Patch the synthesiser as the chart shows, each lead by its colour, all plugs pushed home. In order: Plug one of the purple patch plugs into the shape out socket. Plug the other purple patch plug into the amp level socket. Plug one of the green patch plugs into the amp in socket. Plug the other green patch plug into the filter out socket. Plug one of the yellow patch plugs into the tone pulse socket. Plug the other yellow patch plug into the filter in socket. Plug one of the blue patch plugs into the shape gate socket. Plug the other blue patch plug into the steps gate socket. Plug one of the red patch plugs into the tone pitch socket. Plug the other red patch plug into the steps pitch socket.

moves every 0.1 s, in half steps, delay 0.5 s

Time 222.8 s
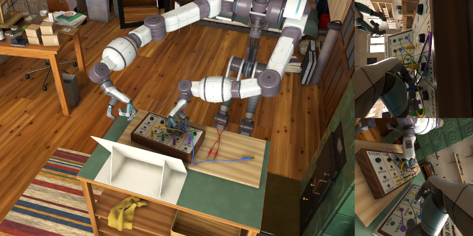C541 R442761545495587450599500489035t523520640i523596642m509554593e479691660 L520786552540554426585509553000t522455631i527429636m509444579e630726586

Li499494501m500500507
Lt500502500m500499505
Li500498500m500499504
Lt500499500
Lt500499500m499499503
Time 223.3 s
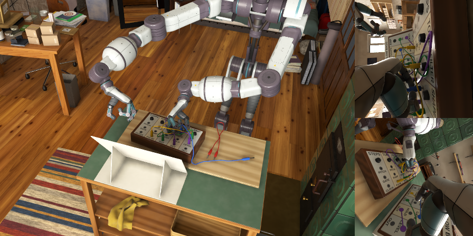C541 R442761545495587450599500489035t523520640i523596642m509554593e479691659 L520786552540554426585509553003t524459632i527425635m509445586e630726586

Lt500498499i500502499m499499501
L501500496t500495498i501506498m500500497
L501496496t501491497i502509497m500500496
L501494496t501490497i502509497m500500496
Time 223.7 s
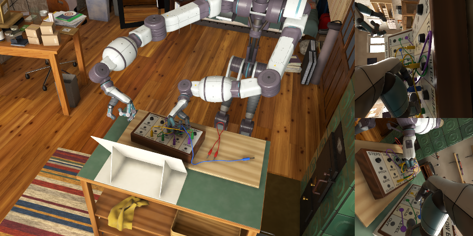C541 R443761545495587450599500489035t523520640i523596642m509554593e479691659 L520786553540554426585509553010t524463633i526419635m509446593e630726586

L502494498t501494498i501506498m500500496
Lt500497499i500503499m500500496
Lt499500501i499500501m500500496
Lt498502501i499498501m500500496
Lm500499500
L500502500t499505501i500497501m500499508
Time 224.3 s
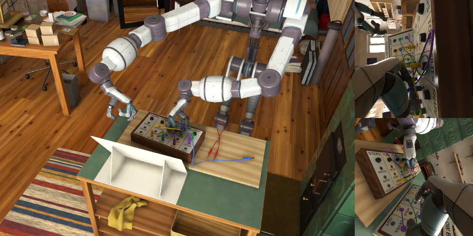C541 R442761544495587450599500489035t523520640i523596642m509554593e479691659 L520785552541554426585509553001t525457631i527425634m508446589e630726586

Lt499505501m500500509
Lt500500501i501503500m500500507
Lt500498500i500505500
Lt500498500i500505500
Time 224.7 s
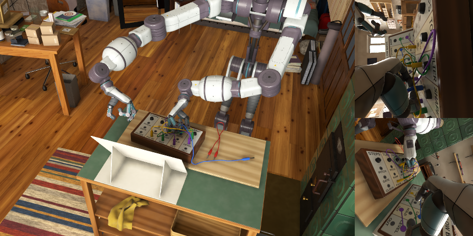C541 R442761544495587450599500489035t523520640i523596642m509554593e479691659 L521784552541553426585509553003t525458633i526424635m508446584e630725585

Li500506500
Li501507499
Lt500501500i501507499
Lt500497499i501505497
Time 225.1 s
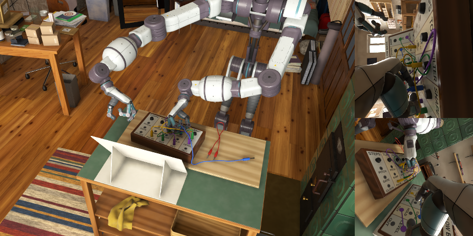C541 R442761544495587450599500489035t523520640i523596642m509554593e479691659 L521784552541553426585509553008t524462634i527422636m508446591e630725585

Lt501490496i502510494m500500498
Lt502483493i504517490m500500496
Lt503480490i505521487m500500496
Li501520487m500500496
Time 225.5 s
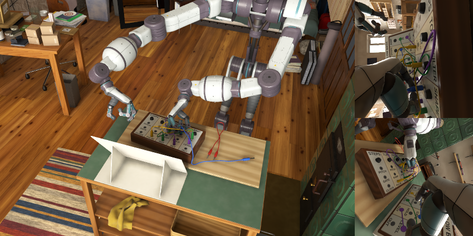C541 R442761544495587450599500489035t523520640i523596642m509554593e479691659 L521784552541553426585509553004t524460634i526426637m508446592e630725585

Lm500500496
L500498500i503520488m500500496
Lm500500496
hold
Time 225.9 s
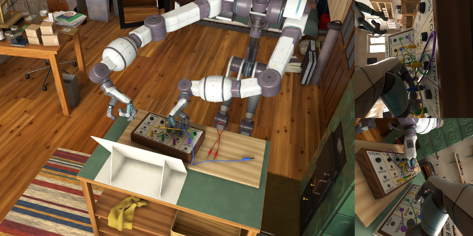C541 R442761544495587450599500489035t523520640i523596642m509554593e479691659 L521784552541553426584509553000t524456632i530429636m509446589e630725585

Lm500500497
hold
Lm500499498
hold
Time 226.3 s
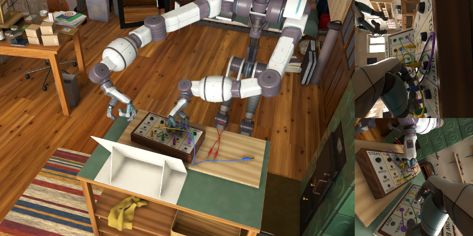C541 R442761544495587450599500489035t523520640i523596642m509554593e479691659 L521785552541553426584509553000t523455632i527430636m509446584e630726585

hold
hold
hold
L500500502
